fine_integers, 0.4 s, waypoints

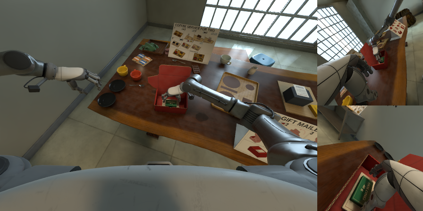R 605 -94 68, 6 -1 -100, 11 99 0, 96, tips 9 -5 134, 26 107 135, 7 107 135, -11 43 71. L 493 330 323, 7 -16 -99, -42 89 -17, 49, tips 13 -18 134, 25 -83 136, 7 -83 135, -12 -84 131. Base. Head 0 57. Camera 125 2 754, 54 0 -84, 0 -100 0
60491,-9389,6820,1775,30809,-58,9601,941,-541,13406,2602,10680,13540,716,10681,13534,-1067,4336,7104,49294,32989,32267,-6735,30223,-2621,4862,1330,-1833,13381,2516,-8313,13555,679,-8317,13514,-1166,-8357,13140,0,0,0,4,9984

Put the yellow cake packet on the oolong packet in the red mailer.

59834,-14115,14918,2342,30848,22,9626,940,-537,13408,2597,10668,13542,712,10684,13531,-1067,4336,7114,49281,32990,32273,-6735,30220,-2601,4866,1310,-1859,13399,2516,-8327,13556,679,-8321,13510,-1165,-8365,13138,24,9,-1,24,9973
